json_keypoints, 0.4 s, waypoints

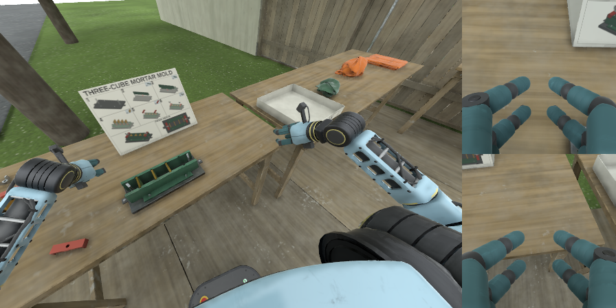R 471 -371 177, 76 11 -64, 14 -99 0, 30, tips 19 -23 131, 19 23 132, -19 23 131, -19 -23 131. L 598 327 112, 66 20 -73, 29 -96 0, 18, tips 19 18 131, 19 -17 131, -19 -17 131, -19 17 131. Base. Camera 125 -29 562, 62 -24 -75, -36 -93 0
{"right": {"points": [379.7, -383.9, 253.4, 467.4, -346.0, 176.6, 474.4, -395.4, 176.4], "thumb": [18.6, -22.8, 131.0], "index": [18.6, 23.2, 131.6], "middle": [-18.6, 23.3, 131.3], "ring": [-18.6, -23.2, 130.8]}, "left": {"points": [518.7, 303.8, 198.8, 603.4, 309.1, 111.8, 592.3, 345.8, 111.6], "thumb": [18.6, 17.5, 130.8], "index": [18.6, -17.1, 131.0], "middle": [-18.6, -16.9, 130.9], "ring": [-18.6, 17.1, 130.8]}, "base": [0.0, 0.0, 0.000]}

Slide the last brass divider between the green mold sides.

{"right": {"points": [379.8, -383.7, 253.5, 467.4, -345.9, 176.6, 474.4, -395.4, 176.5], "index": [18.6, 24.1, 131.5], "middle": [-18.6, 24.3, 131.2], "ring": [-18.6, -24.2, 130.8]}, "left": {"points": [536.1, 488.1, 192.1, 621.6, 495.3, 106.0, 609.9, 531.7, 105.9], "index": [18.6, -16.5, 131.4], "middle": [-18.6, -17.3, 131.0], "ring": [-18.6, 17.1, 130.6]}, "base": [0.0, 0.1, 0.000]}
